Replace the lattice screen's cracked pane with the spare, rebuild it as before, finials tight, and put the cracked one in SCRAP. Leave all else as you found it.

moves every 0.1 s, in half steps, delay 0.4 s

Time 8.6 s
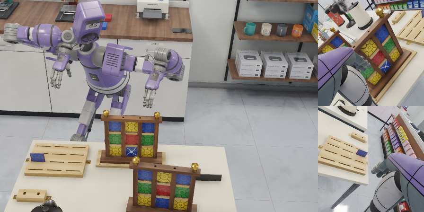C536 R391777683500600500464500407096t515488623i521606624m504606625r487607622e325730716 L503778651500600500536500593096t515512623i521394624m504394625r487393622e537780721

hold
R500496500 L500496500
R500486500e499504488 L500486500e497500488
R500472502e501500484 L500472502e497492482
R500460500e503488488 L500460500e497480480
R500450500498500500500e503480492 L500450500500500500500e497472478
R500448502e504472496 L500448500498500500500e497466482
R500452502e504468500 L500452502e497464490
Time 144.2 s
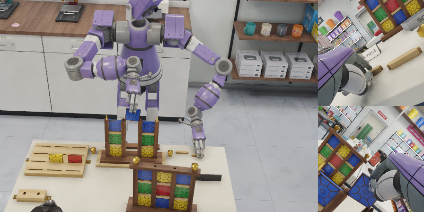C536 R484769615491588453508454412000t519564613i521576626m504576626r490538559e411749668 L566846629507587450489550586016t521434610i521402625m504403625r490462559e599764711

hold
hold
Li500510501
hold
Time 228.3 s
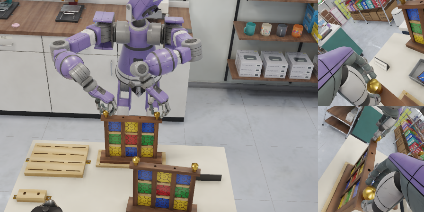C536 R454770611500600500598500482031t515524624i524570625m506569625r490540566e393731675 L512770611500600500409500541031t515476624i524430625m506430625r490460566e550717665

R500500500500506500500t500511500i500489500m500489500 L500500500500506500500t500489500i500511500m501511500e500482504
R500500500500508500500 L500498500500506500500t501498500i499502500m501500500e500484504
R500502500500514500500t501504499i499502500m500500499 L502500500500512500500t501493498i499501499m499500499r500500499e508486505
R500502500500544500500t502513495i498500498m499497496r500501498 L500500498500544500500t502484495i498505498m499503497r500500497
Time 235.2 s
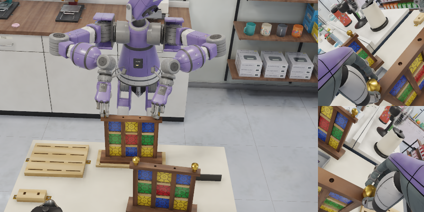C536 R454770611500600500481500402020t515529624i523565625m505565625r490542558e394722675 L512771611501600500543500590020t516471624i524436626m506437625r490459559e581717680

R500498502500564500500 L502498502502566502500
R498498502500524500500e522488497
L500498502
hold
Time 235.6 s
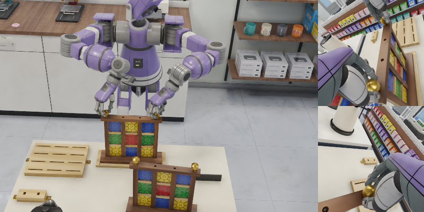C536 R454770610500600500424500435020t515529624i524564625m505564625r490542556e409719668 L512771610501600499589500545020t515471624i525436626m506436625r490458556e579727677

R500498500500500500500 L502498500500500500500
hold
hold
hold
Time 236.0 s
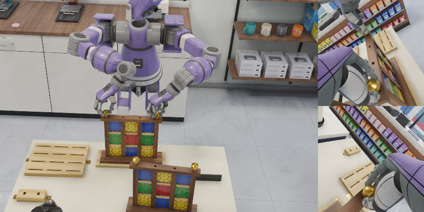C536 R454770610500600500409500460020t515529624i524564625m505564625r490542556e417716666 L512771611500600500599500517020t515471624i525436626m506436625r490458556e575730674

R498498500500496500500t501512497i499495499m500495498 L502498502502496498500t500489497i498508498m500506498
R498500500500494500500t500501500i500499500m500499500e496488504 L502498502502494498500t500499500i500501500m500501500
R500500500500494500500t500499500i500501500m500501500e496482506 L502500500500492500500t500501500i500499500m500499500
R500500502500488500500t500499500i500502500m500502500e492482506 L502500500500486500500t500501500i500499500m500499500
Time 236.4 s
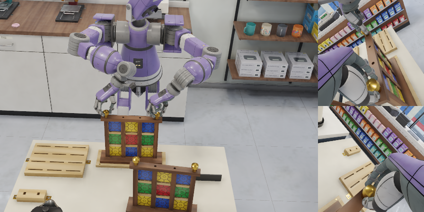C536 R454770610500600500408500460020t515529624i524564625m505564625r490542556e417716666 L512771610499600499599501517020t515471624i525436626m506436625r490458556e575730674

R500500502500456500500t500499500i500503500m500503500 L502500500502456500500t500502500i500498500m500498500
R500500500500422500500t500498500i500503500m500503500 L500500500502422500500t501503500i500498500m500498500
R500500500500410500500t499497500m500503500 L500500502500410500500t501503500i500497499m500496499
R500498502500410500500 L498498502498412500500i500497499m500498499
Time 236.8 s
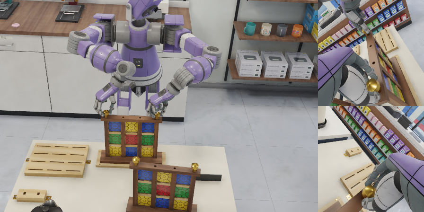C536 R454770610500600500410500457023t515527625i524565625m505565625r490542556e417714667 L512771610500600499598500520023t515472624i525435626m506435626r490458556e575730674

R500500500500410500500t500499500r500499504 L498498500500410502500t500501500r500500501
R500500498500406498500i500501500m501501500r500498506 L498500500500406502500i499499500r500501505e485484491
R500500500500404498500r500498507 L498500500500402500500m500499500r500501505
R498500500500404498500r500499506 L500498498500402500500i499501500r500501505
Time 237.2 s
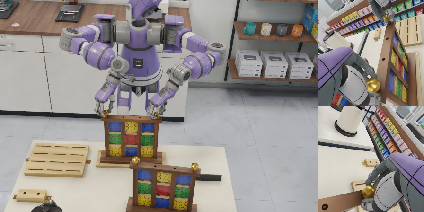C536 R454771610500600500441500420028t515525625i524568625m505568625r490542556e405713671 L512771611501600500577499564028t515475624i525431626m506432625r490458556e581726679

R500500500502408498500 L500498498500406500500r500501505
R500500498500408498500 L500500498500408500500m501500500r500501505e433484462
R500500498500410498500r500500501 L500500498500410500500e428478464
R500500498500412500500 L500500500500410498500
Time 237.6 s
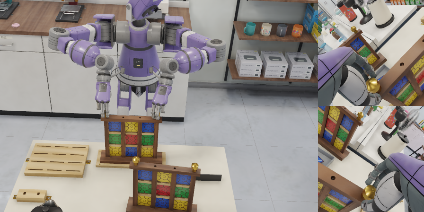C536 R454770610499600500508500400031t515524625i524569625m506570625r490540562e390717679 L512771611500600501517499599031t515476624i524429625m506431625r490459560e579722677

R500500498500406500500e532552470 L500500500502404498500e414490467
R500500500500406500500 L498502502502406500500e410476476
R500502500500438498500 L498500500502440500500
hold
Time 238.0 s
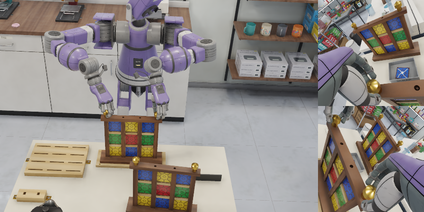C536 R454770610500600500570500428031t515524625i524570625m506570625r490540565e386723681 L512771610499600500450500587031t515476624i524430625m506430625r490460566e566719670

R502500502 L500500504500498500500
hold
L500500500
hold
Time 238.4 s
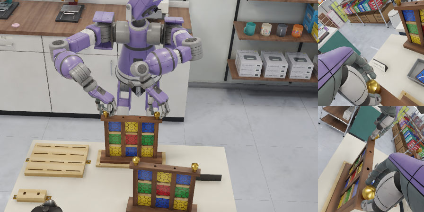C536 R454770610501600500598499481031t515524625i524570625m506570625r490540566e393731675 L512771610500600500409500542031t515476624i524430625m507430625r490460566e550715665

hold
R500500500500502500500t500506500i500495500m500494500 L500500500500502500500t500495500i500505500m500505500e498488502
R500500500500506502500t500512500i500489500m500489500 L500500500500504500500t500489500i500511500m500510500e498482504
R498500500500508502500t501505499i499498500m500498499 L500500500500506500500t500496500i500504500m500503500e500484504
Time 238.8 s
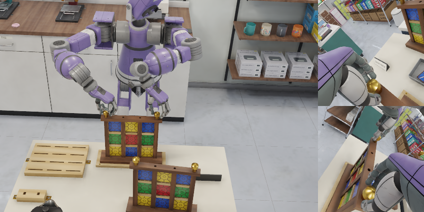C536 R454770610500600500598500482031t515524625i524570625m506570625r490540566e393731675 L512771611500600500409500541031t515476624i524430625m507430625r490460566e549715665

R500500500500514500500t501510497i499498499m500498498r500500498 L502500498500514500500t500495498i499499499m500498499r500500499e508486505
R500500500500544500500t502518493i498495497m500494495r500500497 L502502498500544500500t501487496i499502498m499501498r500500497
R500498500500576500500t503521493i499492497m500491496 L502500500500578500500t502478493i499507497m499506497
R502498500498588500500i499491497r500500497 L504498502500590500500t501481494r500500497
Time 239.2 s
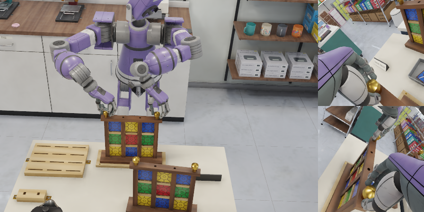C536 R454771610500600500598500480023t514527625i524565626m506565626r490540566e393731675 L512771611500600500410500543024t515473625i524435626m507435625r490460566e549714665

R502498500498592500500t503520494i498488497m499488496r500500497 L504498502500590500500t500480493i499511497m500509497r500500497
R502498500500592498500i498489497 L504498500500590500500m500509497
R502498500500592498500r500501497e512486493 L504498498500594500500r500500497
R500498500500598500500 L502498500500598500500t499480493
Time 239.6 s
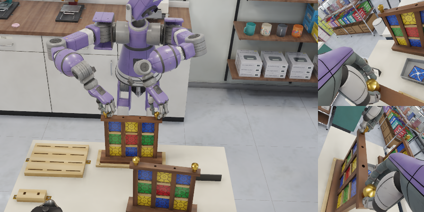C536 R453771610499600500587501450021t515530624i524566625m507566624r490540563e388729679 L511771610500600500428500569021t516471624i524435625m506434624r490460563e557711668

R500498498500596500500 L502498500500596502500r500499497
R500498498500592500500t502520493m500490496r500501498 L502498498500592502500e538520524
R500498498498590500500 L502498498498590502500
R500498498498588500500e568478466 L502498498498588502500t499480494r500499499
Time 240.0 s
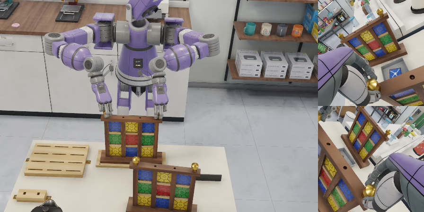C536 R454771611499600500535500406020t515530624i524565625m506565625r490540560e386724681 L512771611501600501490499599020t517471624i524436625m506435624r490460560e573714675

R500498500500586500500t502521493r500501499 L502498498500586500500e495546488
R498498500500592500500 L502498498500592500500e476558473
R498498500500596500500e587478475 L502498500500596502500i498510497r499499499
R498498500500566502500 L500498500500568502500
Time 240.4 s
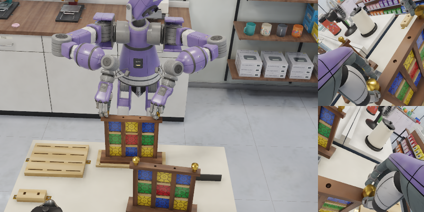C536 R454771610500600500465500406020t515530624i524565625m506565625r490542557e397722673 L512771611501600500557499582020t516470624i524435625m506435624r490459557e581719680

R498498500500526502500e526486496 L500498500500528502500
hold
hold
Lt499481493m500510496
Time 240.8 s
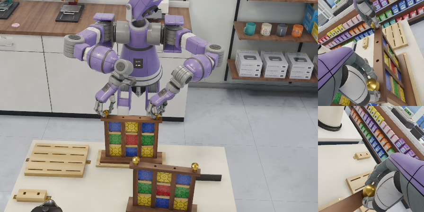C536 R454771610501600500414501449020t515530624i524565625m506565625r490543556e414718667 L512771611500600500596500529020t516470624i524435625m506435624r490458557e577729675

hold
hold
hold
hold
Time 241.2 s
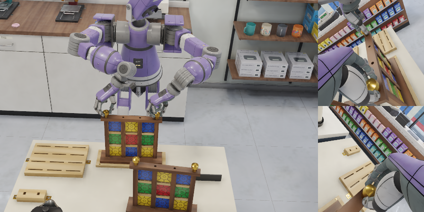C536 R454771610500600500408500460020t515530624i524565625m506565625r490543556e417716666 L512771611500600500599500517020t516470624i524435625m506434625r489457556e575730673

hold
R498498500500496500500t501513496i499494498m500494498 L500498500500498500500t499488497i499506499m500506498
R498498500500494500500t500502500i500499500m500499500e496488504 L500498500500494498500t500498500i500501500m500501500
R498498500500492500500t500499500i500501500m500501500e496480506 L500498500500492498500t500501500i500499500m500499500
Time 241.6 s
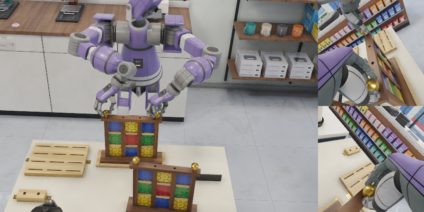C536 R454771610500600500408500460020t515530624i524565625m506565625r490543556e417716666 L512771610500600500599500517020t516470624i524435625m506435624r489457556e575730673

R500498500500486500500t500499500i500502500m500502500e490484507 L500500500500488500500t500501500i500499500m500499500
R500500500500456500500t500499500i500502500m500502500 L502500500500456500500t500501500i500498500m500498500
R500500500500422500500t500499500i500503500m500503500 L502500500500422500500t500502500i500497500m500498500
R498498502500410498500t499498500i500502500m500502500 L498498502500412500500
R498500502500410498500t499499499i500501500m500501500 L498500502500412502500
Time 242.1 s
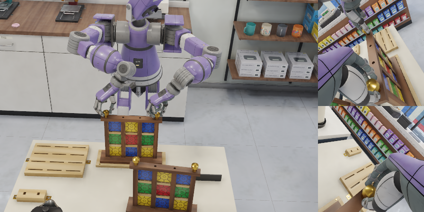C536 R454771610500600500410500457023t515527625i524565625m506566625r490543556e417714667 L512771610500600500598500521023t516472625i524434625m506433625r489457556e575730674

R500500500500410500500 L498500500500412502500t500502500r500500501
R502500500500404500500t500499500r500498505 L500500500500406500500r500501505e485486491
R500500500500404498500i500501500m500501500r500497506 L498500500500404500500t500502500r501503506
R500500500500404498500r500498507e450520531 L498498498498402500500r501502507
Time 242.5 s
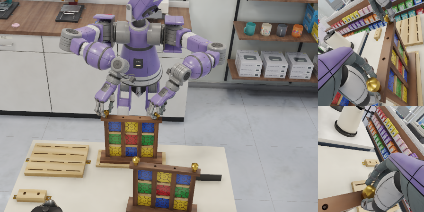C536 R454771610500600500441500419028t515526625i524569625m506569625r490543556e405713671 L512771610501600500577499564028t515473624i524431625m506431625r489457556e581726679

R500500500500406498500r500500505 L500500498500406500500r500501505
R500498498500406498500 L500500500500406500500m500499500
R500500498500412498500r500500502 L500500500500412500500r500500502e428480464
R500500498500412500500e511544485 L500500500502412500500
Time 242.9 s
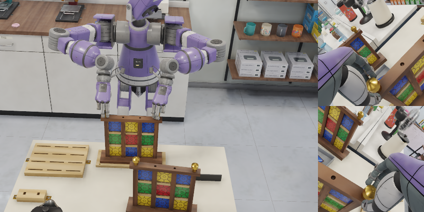C536 R454771610499600500507500400030t514524624i524569625m506569625r490541560e390717679 L512771611500600501517499598030t515475624i524430625m506431625r490459560e579722677

R500500500500406500500e530554470 L500500500502404500500e412486467
R500502500500406498500 L498504500502404498500e406478474
R502502500500438498500 L498500500502440498500
L500496502500478500500
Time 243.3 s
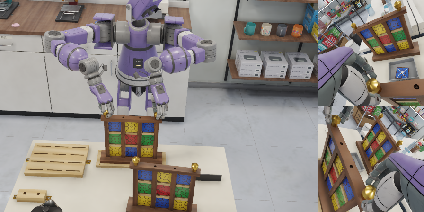C536 R454771610500600500569501428031t514524624i524570625m506570625r490540565e386723681 L512771611499600500450500587031t515476624i524430625m506430625r490460565e566719670

hold
L500500502
R498500500t501503500i500498500m500498500 Lt500497500i499503500m500502500
R498500498500502500500t501509500i500492500m500492500 L498502498500504500500t500491500i499508500m500508500e498488502
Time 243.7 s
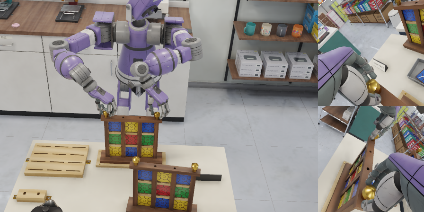C536 R454771610501600500598499481031t514524624i524570625m506570625r490540566e393731675 L512771610500600500409500542031t515476624i524430625m506430625r490460566e550715665

R500500500500506500500t501506500i500494501m500494501 L500500500500506500500t500494500i500506500m500506500e500482504
R500500502498506500500t501506498i499499499m500499499r500500499 L500498500500506500500t500494498i500501499m500501499r500500499e500484504
R500500500500512500500t501514495i499497498m500497497r500500497 L502500500500512500500t501487496i499504498m500502498r500500497e506486506
R500500500500544502500t503522493i498493497m500492496 L502500500500544500500t502478493i498508497m500506497
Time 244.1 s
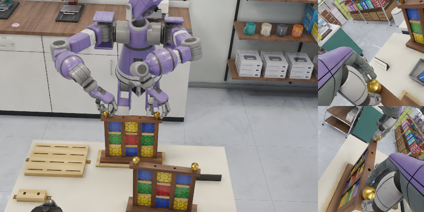C536 R454771611500600500598500482030t515525624i524569625m506569625r490540566e393731675 L512771611500600500409500541030t515476624i524431625m506430625r490460566e549716665

R502498500500578502500r500500497 L502498500500578500500r500500497
R502498502500592500500i499490497m500490496r500500497 L502498502500592500500t501479493i499511497m499509497r500500497
R502498502498590498500 L504498500500590500500i499512497
R502498500500588498500t503520493r500501497 L502498498500588500500r500500497
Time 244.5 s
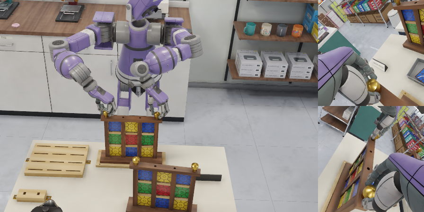C536 R453771610500600500597500476022t514529624i524566625m506566625r490540565e392731676 L511771611500600500412500547023t516472624i524434625m506435624r490460565e550712666

R502498498500596498500r500501497e511488491 L502498500500596500500m500508497
R502498498500598500500 L502498500500598502500r500499497
R502498498500598500500r500501498 L502498500500598502500e554522533
R500498498500594500500 L500498500500594502500
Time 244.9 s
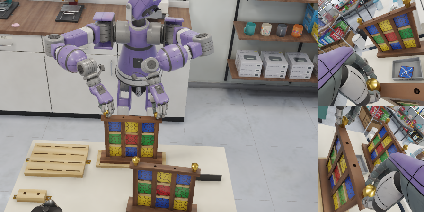C536 R453771611499600500565500424020t515530624i524565625m507566624r490540561e385726681 L512771611500600501455500589020t516470624i524435625m506436624r490460561e565712671

R500498498500590500500 L500498500500590502500t500480493r500499499
R500498498500588502500r500501499e572478463 L500498500500586502500
R500498498500588502500 L500498500498586500500
R498498498500594502500e582490467 L500498498498592500500r500499499e474554474
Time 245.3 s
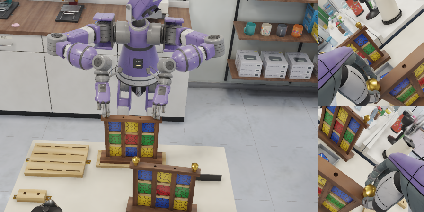C536 R454771611500600500499500400020t515530624i524565625m507566624r490541558e390723677 L512771611501600501526499597020t516470624i524435625m506435624r490459558e579717678

R498498500502594502500e589478474 L500498500500594500500
R498498500502566502500e563478486 L500498502500564500500
L500498502500526500500
R498498504500506500500
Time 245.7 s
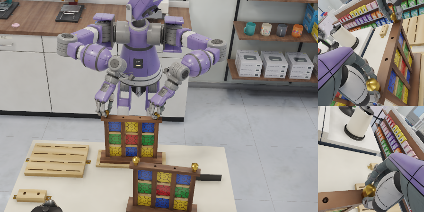C536 R454771610500600499437500422020t514530624i524565625m507566624r490543556e405720670 L512771611500600500580500560020t515470624i524435625m506435624r490458557e581724679

hold
R498498500
Rt505521493
hold
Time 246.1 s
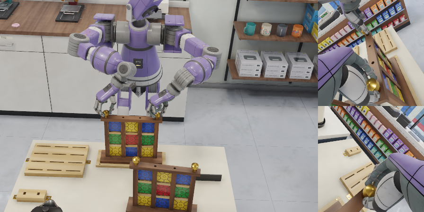C536 R454771610500600500409500459020t514530624i524565625m507565624r490543556e417717666 L512771610500600500599500517020t515470624i524435625m506435625r490457556e574730673

hold
R498498500502498500500t503518494i498492498m499492497e502490502 L500498500500496500500t501483495i498510497m500508497
R498498500502496500500t501508498i499497499m500497499e500484504 L500498500500494500500t500493498i499504499m500503499
R498498500500494500500t499500500i500501500m500501500e498484504 L500498500500494500500t500501500i500499500m500499500
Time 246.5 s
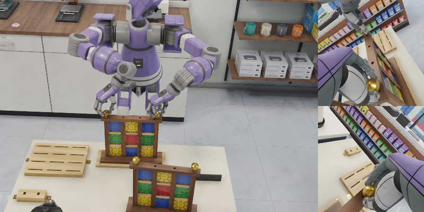C536 R454771610500600499409500459020t514530624i524565625m507565624r490543556e417717666 L512771610500600500599500517020t515470624i524435625m506435625r490457556e574730673

R498498500500488500500t500499500e492488504 L500498502500486498500t500501500m500499500
R498498500500456500500t500499500i500502500m500502500 L500500500500454498500t500501500i500498500m500498500
R500500502500424500500t500499500i500502500m500503500 L500500500500422500500t500502500i500498500m500498500
R500500502500414500500m500502500 L500500502498412500500t500503500i500497500m500497500
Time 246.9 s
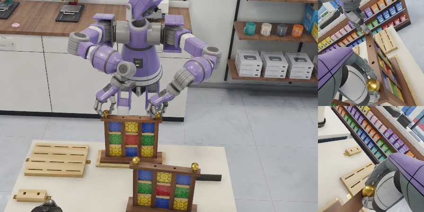C536 R454771610500600500409500458021t515529624i524565625m506565624r490543556e417715667 L512771610500600500598500519021t515471624i524434625m506435625r490457556e575730674

R498500502500414500500t499499499i501500500m501500500 L498500502500410500500m500499500
R500500500500414500500i500499500m500499500 L498500500500410502500i500499500r500501502
R500500500502412500500t500498500i499500500m500500501r500499503 L498500498500408502500t500501500r500501505
R500500500502410500500i499501500r500499505e440516536 L500498500500406500500m500499500r500501505e469470480
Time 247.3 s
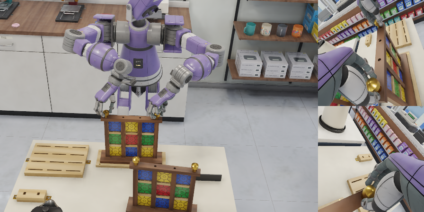C536 R454771610500600500427500431026t516526624i524567625m507568624r490543556e409713669 L512771610501600500586499551026t515473624i524432626m506432625r490457556e580728677

R500500500500406498500i500502501m500501501r500499505 L500498500500402500500r500501506
R498500500500408498500m500501500r500499505 L500498498498404500500t501501500r500501505
R498500498500412498500r500499505 L498500498500406500500r500501504e431482462
R500500498500416498500r500499504 L500500498500410500500
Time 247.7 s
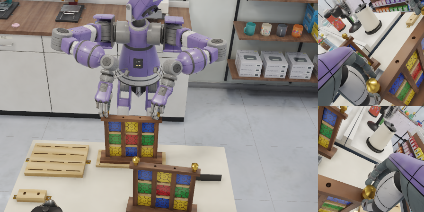C536 R454771610499600500485500401027t515525624i524567625m507568625r490543557e394716676 L512771611500600501535499594029t514475624i524430626m506431625r490458558e581722679

R500500498500414500500 L500500500500410498500
R500500500500428500500e513520487 L500502500502426500500r500500501
R502500500500462498500 L500502500502460500500
L500500502
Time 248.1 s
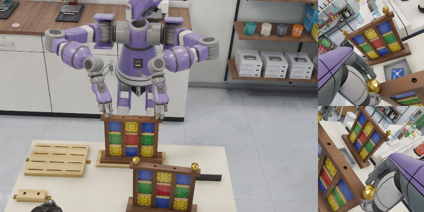C536 R454771611499600500551500414030t515524624i524569626m507569625r490541564e386721682 L512771611500600500465500594031t515476624i524430626m506430625r490459565e569717672

hold
hold
R500500500500502500500t500504500i500494500m499496500 L498500500500502500500t500496500i500505500m500504500
R500500500500506500500t500510500m499490500 L500500500500506500500t500491500i500511500m500509500
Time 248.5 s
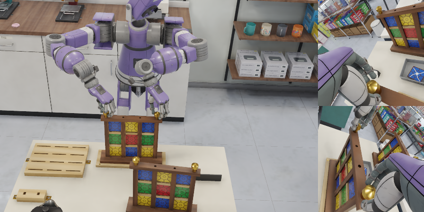C536 R454770610500600500585500448030t515524624i524569626m507569625r490540566e387725680 L512771610500600500423500564031t515476624i524430626m506430625r490460566e557717667

R500500500500508502500t500510500i500493500m500490500 L500500500500508500500t500494500i500507500m501505500
R500500500500512502500t500499500m500500499 L500500500500512500500t500495499i499501499m500500499r500500499
R500502500500538500500t501508497i499494498m500496497r500500499 L502500500500540500500t501487496i498504498m500502498r500500497
R498502500500570500500t502518494i498491497m499492496r500500497 L502500500500572500500t501479492i498508496m500507496e564496528
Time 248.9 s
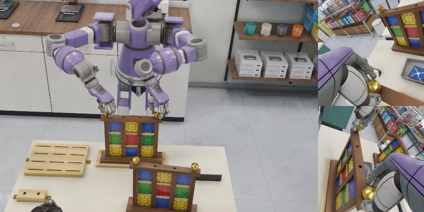C536 R454771610500600500585500448029t515525624i524568626m507569625r490540566e387725680 L512771611500600500423500564029t515475624i524431626m506431625r490460566e556717667

R498500502500584500500t503524492i498489496m499489496 L502500500500588500500t501480493m500507497r500500497
R500500500498588500500i498488496r500500497 L504498500500592500500t500479493i499511497m500509497r500500497
R500500500500590500500t503521493m500488495r500500497 L502498498500594500500e569514540
R500498500500592500500 L502498498500596500500i499512497r500500497
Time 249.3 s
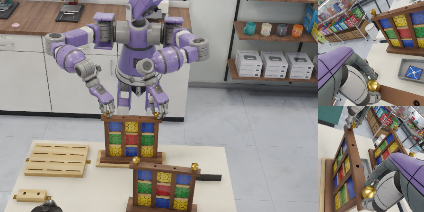C536 R454771610500600500576500435022t514527625i524563626m506565625r490540566e386724681 L511771610500600500435500576022t516472624i523435625m506435624r490459565e560717668

R500498500500590500500i497488496r500500497 L502498500500594502500
R500498500500590500500e562480466 L502498500500594502500i498511497r500499497
R500498500500588500500r500501497 L502498500500592500500
R500498500500584500500t502519494i498489497m500490497 L502498498500588500500
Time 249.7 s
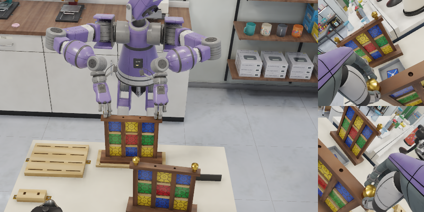C536 R454771611500600500520500402020t515529624i525564626m506565625r490540562e388717680 L512771611501600501498499600020t517471624i524436625m506436624r490459561e575719676

R498498500500586502500t502515495i498491497m500492497r500501498e576494469 L502500498500590502500r500499498
R498498500500590502500r500501498 L502500500500594502500
R500498500500578500500m499493497 L502498500500582502500
R500498500500542500500t502519495m499492497r500501499 L500498500500546502500
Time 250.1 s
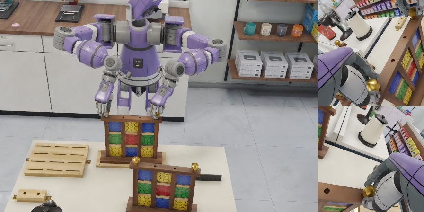C536 R454771610500600500455500411020t515529624i524563626m506564625r490541559e401713673 L512771611501600501563499578020t516470624i524435625m507435624r490459558e582724679

Rt503518495
Rt503516496i499493498m500493498r500501500 L498498502500502500500
hold
Rm500493497
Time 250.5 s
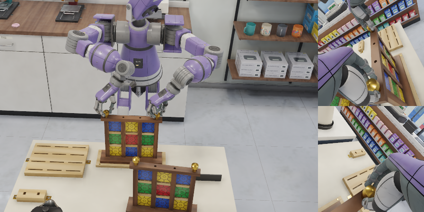C536 R454771610500600500410500456021t515528624i524563625m506564625r490542556e417714667 L512771610500600500597500523020t516470624i524435625m506435624r490458556e576730674

hold
hold
R500498502
R500496502
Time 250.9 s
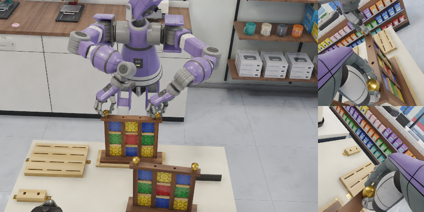C536 R454771610500600500409500459020t515528624i524563625m506564625r490543556e418714666 L512771610500600500599500517020t516470624i524435625m506435624r490458556e574731673

hold
Lt499480493r500499500
hold
Rt502513497m500494498 Lt499483495i499509497m499508497
Rt501506499i499497499m500497499 L500498502500498498500t500493498i500504499m500504499
R500498500500496500500t500499500i500501500m500501500 L502498502500494498500t501500500i500499500m501500500r500501500
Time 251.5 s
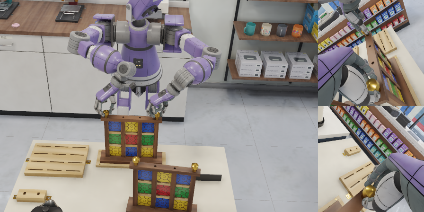C536 R454771610500600500409500459020t515528624i524563626m506564625r490543556e418714667 L512771610500600500599500517020t516470624i524435625m506435624r490458556e574731673

R500498500500492500500 L502500500500494500500t501501500m501499500e506490504
R500498502500490500500t500499500i500502500m500502500 L502500500500492500500t501501500i499498500m500498500e506490506
R500500502500464500500t500498500i500502500m500502500 L502500500500462500500t500502500i500498500m500498500
R500500500500428500500t500496500i500504500m500504500e439484524 L502500500500428500500t500503500i500497500m500497500
